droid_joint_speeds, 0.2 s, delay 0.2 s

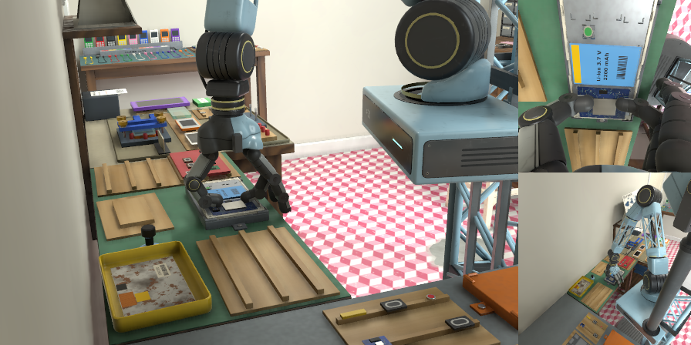R joints 36 33 40 144 -67 22 -130, 442 0 22, 2 0 -100, -97 -25 -2, 34, tips 0 -29 155, 30 95 176, 0 28 156, -30 95 176. Torso joints 477. Base. Camera 428 1025 442, -4 -94 -33, -100 5 -4

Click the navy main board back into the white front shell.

[0.13, -0.08, 0.16, 0.01, 0.21, 0.07, -0.19, 0.88, 0.000, 0.014, -0.004, 0.000, 0.000, 0.000, 0.000, -0.016, -0.008, 0.000, 0.000, 0.000, 0.001, 0.000, 0.000, 0.00]
